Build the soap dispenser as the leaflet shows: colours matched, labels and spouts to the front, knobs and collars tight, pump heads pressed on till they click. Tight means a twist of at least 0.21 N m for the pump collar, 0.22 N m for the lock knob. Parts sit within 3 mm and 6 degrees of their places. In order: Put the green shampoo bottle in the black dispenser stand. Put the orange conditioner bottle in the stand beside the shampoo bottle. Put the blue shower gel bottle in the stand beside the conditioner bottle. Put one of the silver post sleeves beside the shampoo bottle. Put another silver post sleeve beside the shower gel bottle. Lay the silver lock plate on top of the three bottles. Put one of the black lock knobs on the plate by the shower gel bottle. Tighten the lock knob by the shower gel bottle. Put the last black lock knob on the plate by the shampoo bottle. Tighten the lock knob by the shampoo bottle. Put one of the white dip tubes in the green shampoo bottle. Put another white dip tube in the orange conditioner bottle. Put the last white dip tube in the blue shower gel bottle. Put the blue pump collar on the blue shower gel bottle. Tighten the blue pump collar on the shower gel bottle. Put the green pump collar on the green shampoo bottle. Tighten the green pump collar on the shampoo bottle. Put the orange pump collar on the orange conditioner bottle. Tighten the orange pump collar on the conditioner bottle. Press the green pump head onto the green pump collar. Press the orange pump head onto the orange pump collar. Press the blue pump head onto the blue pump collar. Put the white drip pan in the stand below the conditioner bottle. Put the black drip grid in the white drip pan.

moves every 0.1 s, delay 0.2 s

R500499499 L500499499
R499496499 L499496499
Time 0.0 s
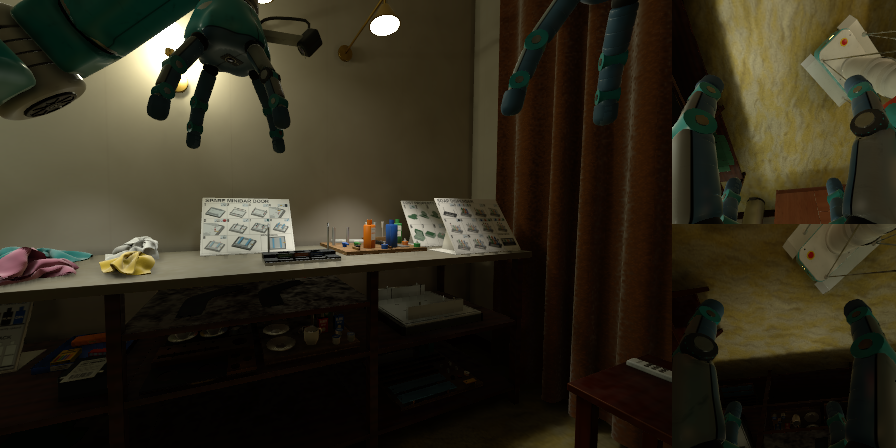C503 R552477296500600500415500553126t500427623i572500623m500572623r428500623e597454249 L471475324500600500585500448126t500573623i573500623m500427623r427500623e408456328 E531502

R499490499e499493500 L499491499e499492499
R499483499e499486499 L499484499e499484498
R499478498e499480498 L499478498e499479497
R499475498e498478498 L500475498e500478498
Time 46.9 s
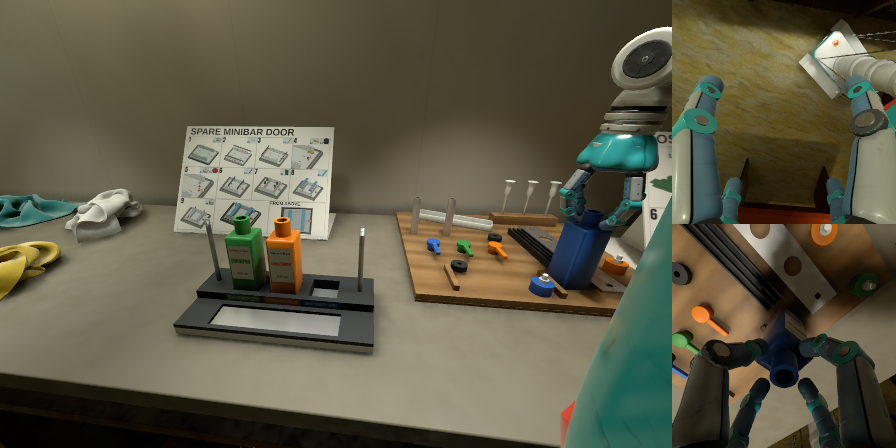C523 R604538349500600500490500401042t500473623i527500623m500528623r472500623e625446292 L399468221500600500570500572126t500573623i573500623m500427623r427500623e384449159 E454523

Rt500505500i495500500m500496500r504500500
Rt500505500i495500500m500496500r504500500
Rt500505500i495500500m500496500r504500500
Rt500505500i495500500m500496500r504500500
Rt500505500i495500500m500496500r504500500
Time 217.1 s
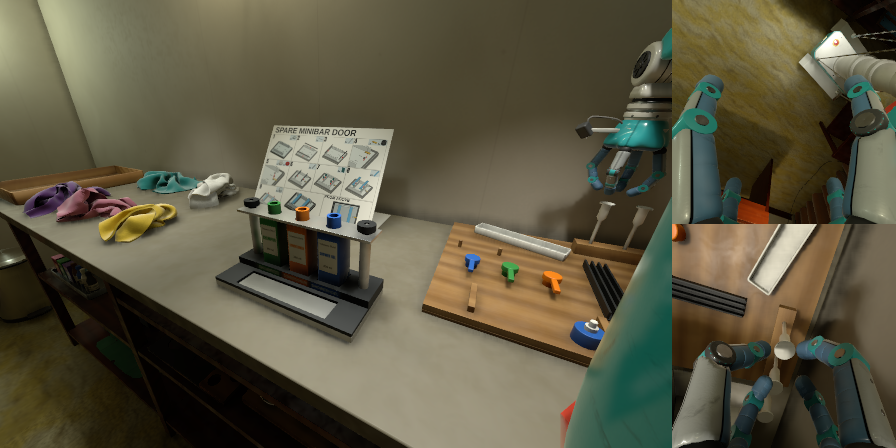C523 R641535379500600500587500549036t500475623i524500623m500524623r475500623e610449321 L399471221500600500570500572126t500573623i573500623m500427623r427500623e384450158 E454523

R500514500
R500511500
R501505500
hold
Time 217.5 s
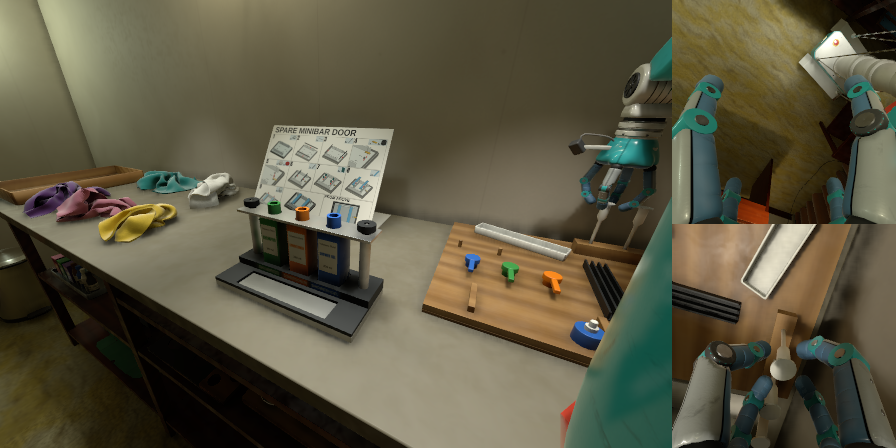C523 R641543379500600500587500549036t500475623i524500623m500524623r475500623e610454324 L399471221500600500570500572126t500573623i573500623m500427623r427500623e384450158 E454523

hold
hold
Rt500505500i495500500m500495500r505500500
hold
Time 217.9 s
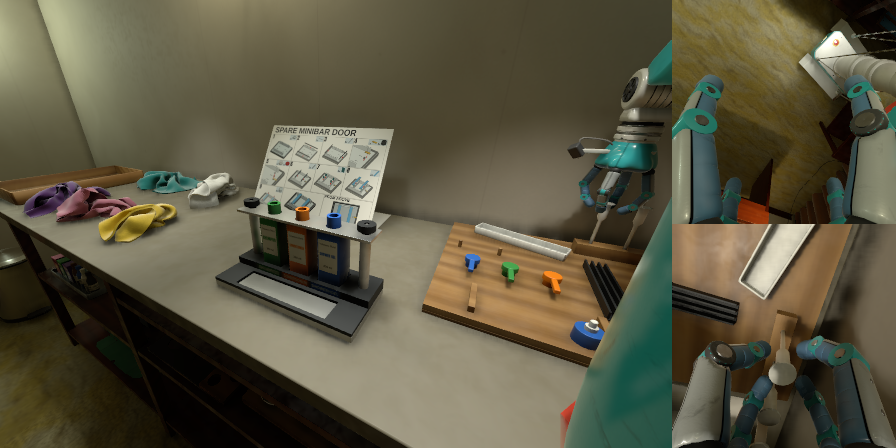C523 R641544379500600500587500549036t500475623i524500623m500524623r475500623e610455324 L399471221500600500570500572126t500573623i573500623m500427623r427500623e384450158 E454523

Rt500505500i495500500m500495500r505500500
Rt500505500i494500500m500495500r505500500
Rt500505500i494500500m500495500r505500500
Rt500505500i494500500m500495500r505500500
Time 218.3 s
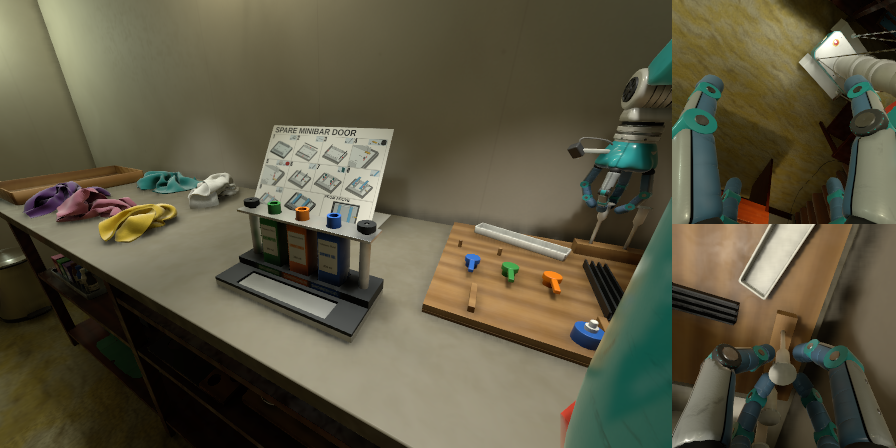C523 R641544379500600500587500549026t500480623i520500623m500520623r480500623e610455324 L399471221500600500570500572126t500573623i573500623m500427623r427500623e384450158 E454523

Rt500505500i494500500m500494500r506500500
Rt500505500i494500500m500494500r506500500
Rt500505500i494500500m500494500r506500500
Rt500501500i497500499m500498499r502500499
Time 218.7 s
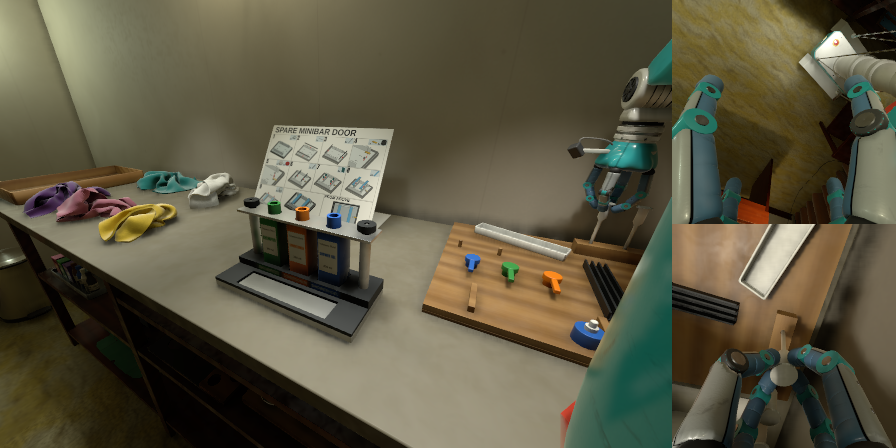C523 R641544379500600500587500549014t500487623i513500624m500514624r486500624e610455324 L399471221500600500570500572126t500573623i573500623m500427623r427500623e384450158 E454523

Rt500503498i493500496m500493496r507500496
Rt500507496i488500493m500488493r512500493
Rt500509495i486500492m500485492r515500492
hold
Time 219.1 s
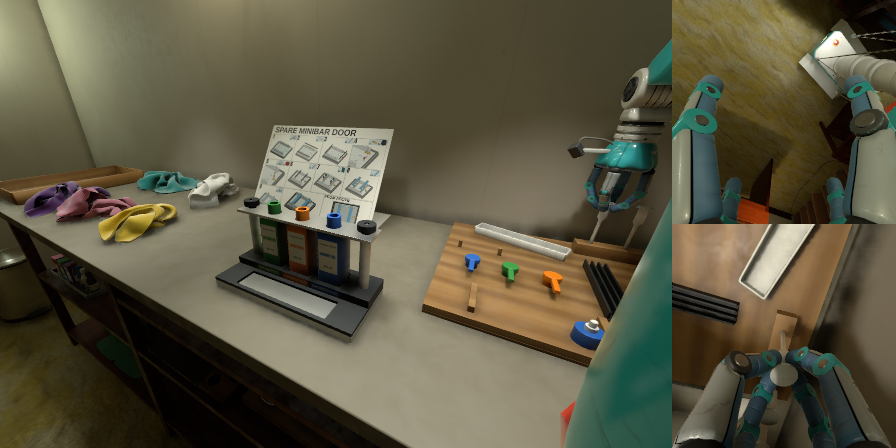C523 R641544379500600500587500549011t500488623i511500624m500513624r487500624e610455324 L399471221500600500570500572126t500573623i573500623m500427623r427500623e384450158 E454523

hold
hold
R500484499
R498470499
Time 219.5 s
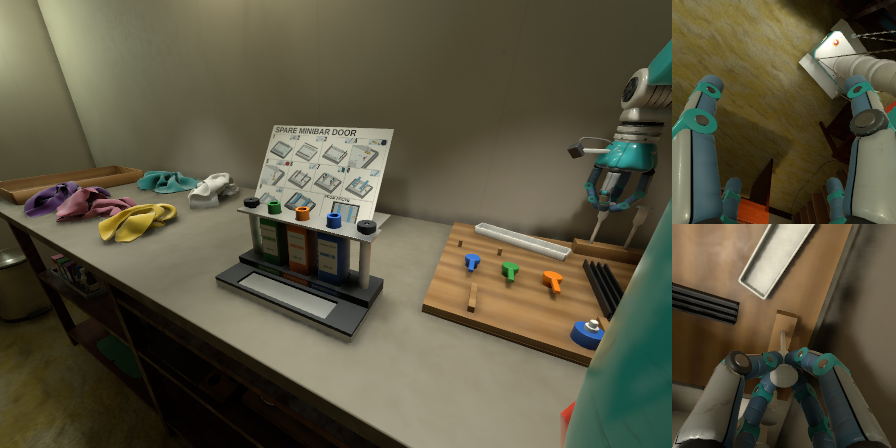C523 R641544380500600500587500549010t500489623i510500623m500512623r488500623e610455324 L399471221500600500570500572126t500573623i573500623m500427623r427500623e384450158 E454523

R486465498
R470469497
R456477497499501500500
R447484496
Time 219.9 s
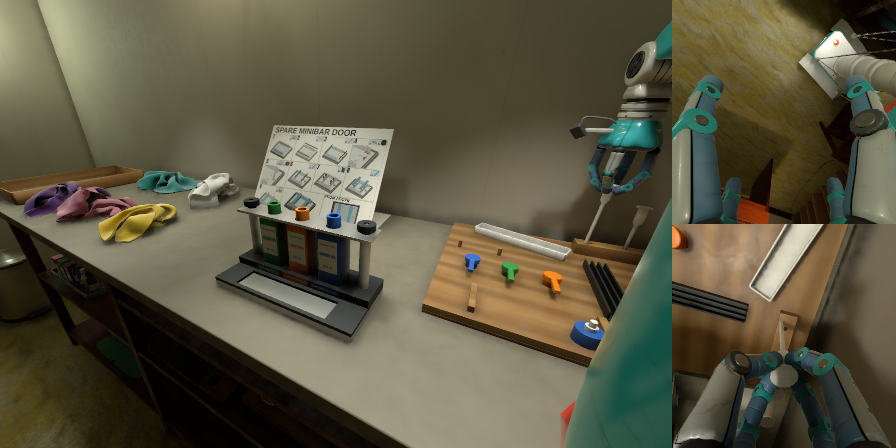C523 R636533379500600501587500549009t500489622i510500623m500512623r488500623e610448321 L399471221500600500570500572126t500573623i573500623m500427623r427500623e384450158 E454523

R443487495500501500500
R442487495
R441488495500502501500
R442488495
